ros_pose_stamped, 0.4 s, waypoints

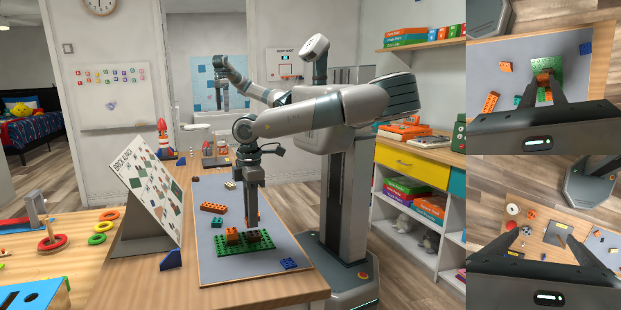R 363 -470 1050, 0 0 -100, 0 100 0, 128. L 584 420 834, 0 0 -100, 16 99 0, 30. Base. Camera 858 1078 1224, -32 -91 -27, -94 34 -5
right_pose: {position: {x: 0.3630, y: -0.4696, z: 1.0503}, orientation: {x: 0.000, y: -1.000, z: -0.001, w: 0.001}}
right_gripper: {position: 0.1280}
left_pose: {position: {x: 0.5836, y: 0.4200, z: 0.8342}, orientation: {x: 0.078, y: 0.997, z: -0.002, w: 0.002}}
left_gripper: {position: 0.0304}
base: {forward: 0.0000, left: 0.0000, turn_left: 0.000}

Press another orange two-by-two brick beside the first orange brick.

right_pose: {position: {x: 0.3631, y: -0.4700, z: 1.0504}, orientation: {x: 0.000, y: -1.000, z: 0.000, w: 0.000}}
left_pose: {position: {x: 0.5818, y: 0.4361, z: 0.8229}, orientation: {x: 0.084, y: 0.996, z: 0.001, w: 0.000}}
left_gripper: {position: 0.0204}
base: {forward: 0.0005, left: 0.0006, turn_left: -0.001}
